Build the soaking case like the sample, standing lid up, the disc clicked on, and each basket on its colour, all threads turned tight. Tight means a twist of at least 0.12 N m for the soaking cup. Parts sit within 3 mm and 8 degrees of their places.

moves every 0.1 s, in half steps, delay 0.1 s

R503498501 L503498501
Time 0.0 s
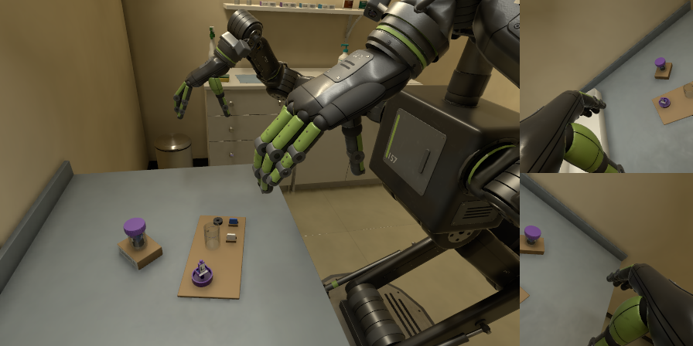C532 R469565430501600500402501482096t515488623i521606624m504606625r487607622l472604602e523561489 L518542324501600500598499517096t515512623i521394624m504394625r487393622l472396602e586530277

B505500500
B516500500
B528500499
B532501499
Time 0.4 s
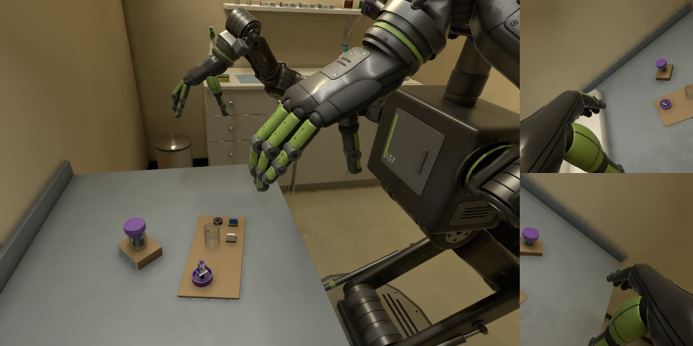C532 R467564430500600500402500482096t515488623i521606624m504606625r487607622l472604602e520561488 L515541324500600500598500517096t515512623i521394624m504394625r487393622l472396602e584530277

B526501500
B512500500
hold
hold
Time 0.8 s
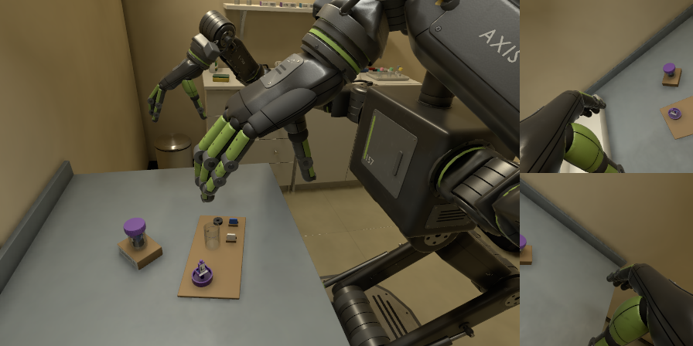C532 R455566427502600501402502482096t515488623i521606624m504606625r487607622l472604602e510561486 L503543322502600500598498517096t515512623i521394624m504394625r487393622l472396602e573530275

hold
hold
hold
hold
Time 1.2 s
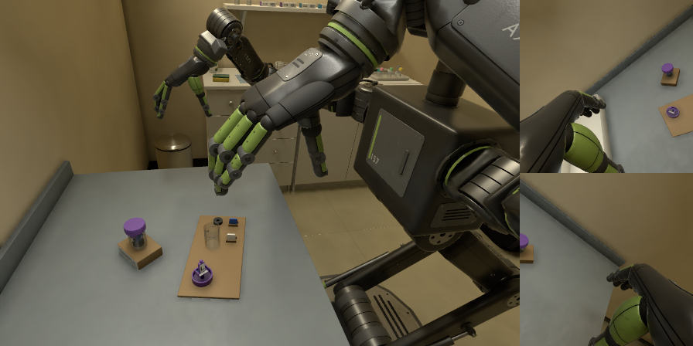C532 R458565428501600500402501483096t515488623i521606624m504606625r487607622l472604602e511560487 L506542322501600500598499517096t515512623i521394624m504394625r487393622l472396602e574530275

hold
hold
hold
hold
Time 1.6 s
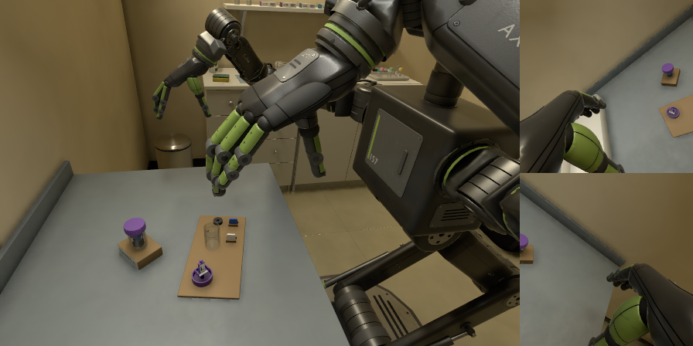C532 R457565428501600500402501482096t515488623i521606624m504606625r487607622l472604602e511560487 L506542322501600500598499517096t515512623i521394624m504394625r487393622l472396602e574530275

Li499500500m500508500r500503501
Li497500500m500530494r500525500l501510505
Li495500500m501552474r501555484l504540505
Li495500500m502550454r502558458l507562483
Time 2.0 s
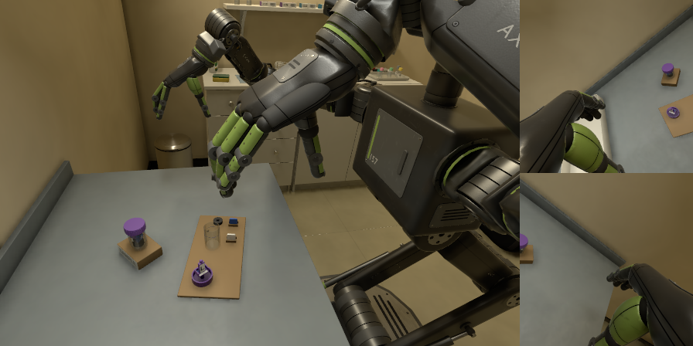C532 R457565428501600500402501483096t515488623i521606624m504606625r487607622l472604602e511560487 L505542322501600500598499517092t515512623i519394624m504417622r487411623l473403606e574530275

Lm502528458r502536447l506550456
Lr501511464l503522457
Ll500501478
Lr500499497l500500494
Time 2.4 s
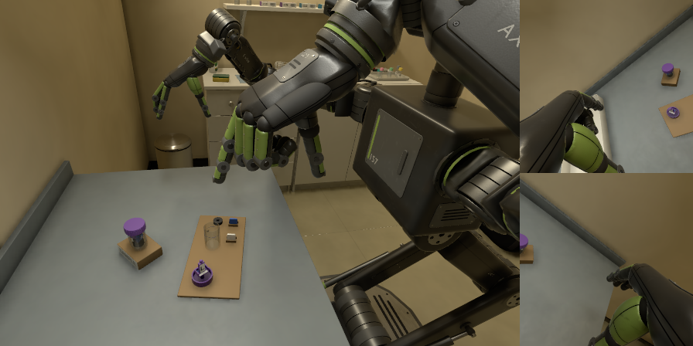C532 R457565428501600500402501482096t515488623i521606624m504606625r487607622l472604602e511560487 L505542322501600500598499517072t515512623i515395624m506456575r490460568l479462565e574530275

Lr500500498l501500498
Ll501500498
Ll501500498
L499502504t500492502i500514502l500499498
L495512515t500488502i500517502
L488526527500502500500t500488501i500515501
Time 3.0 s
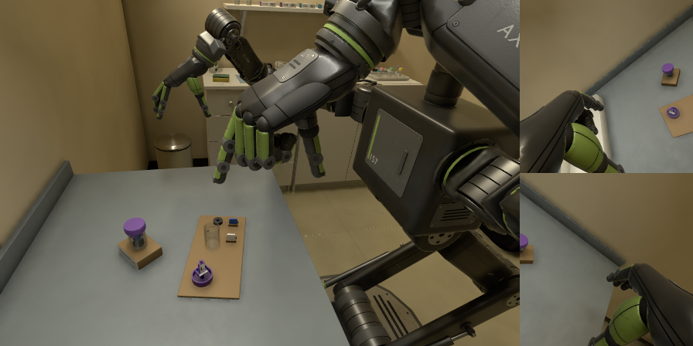C532 R457565428501600500402501483096t515488623i521606624m504606625r487607622l472604602e511560487 L505542323501600500598499517068t515511624i515399625m506456575r490460566l479461561e573530275

L480542545500504500500t500490500i500511500
L474554558500506500500t500491500i500511500
L468562566500506500500t500490500i500505500
L467568569501508502500t500490500i500504500
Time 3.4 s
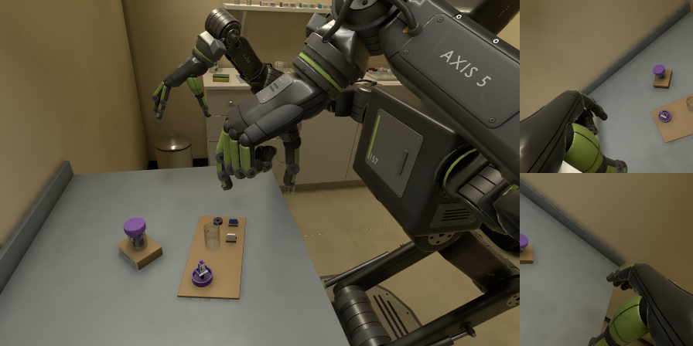C532 R457565428501600500402501483096t515488623i521606624m504606625r487607622l472604602e511560487 L501551331501600500599499515044t515496625i515418626m506456575r490460566l479461560e568531277

L466570571501508502500t500491500i500503500e449508529
L468568571501508502500t500496500i501510499m500500499l500500499e451506530
L468568571501510502500t500502500i500501500
L467568569501510502500t500499500
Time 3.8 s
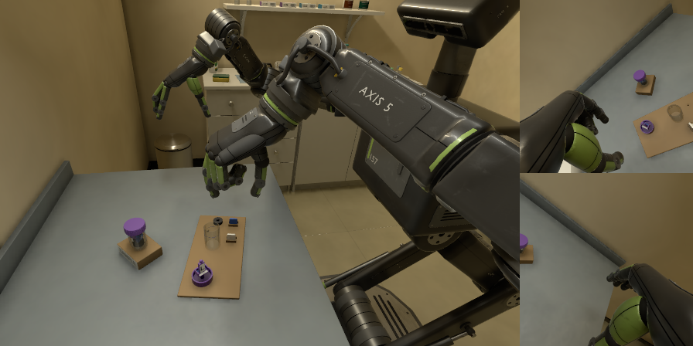C532 R457565428501600500402501483096t515488623i521606624m504606625r487607622l472604602e511560487 L493566346501600500600499509030t515485625i515424625m506456574r490460566l479461560e557532283

L467570569500508500500l501500500
L468570566500508500500
L468572566501508502500m500500501
L471572561501506502500e453528546
